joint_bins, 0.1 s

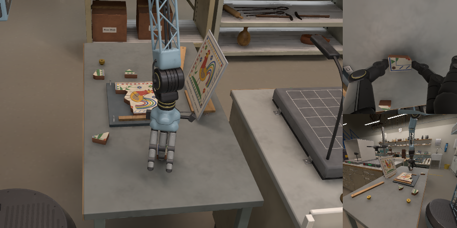R joints -5 80 -22 97 79 20 28, 629 -151 38, -1 -4 -100, -28 -96 4, 56, tips 0 -40 176, 30 126 155, 0 40 178, -30 126 155. Torso joints 855. Base. Camera 350 -1277 1013, 21 79 -58, 98 -21 7

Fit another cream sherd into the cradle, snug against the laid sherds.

128 121 132 136 129 124 115 70 128 128 128 128 128 128 128 128 128 128 128 128 128 128 128 128
